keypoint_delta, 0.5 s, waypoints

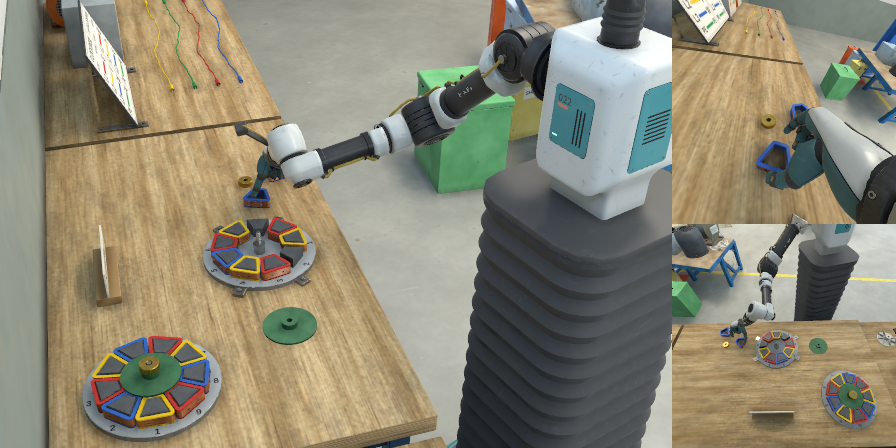R -188 1040 1682, -41 91 5, 13 0 99, 46, tips 15 5 125, 15 88 125, 6 43 74, -10 40 66, -21 39 60. Base. Camera 1093, 0 57 82, 100 0 0

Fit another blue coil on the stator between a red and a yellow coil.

R498525504506501500499501489t500504500i500496500m500500499r500500500l500500500 B500500500
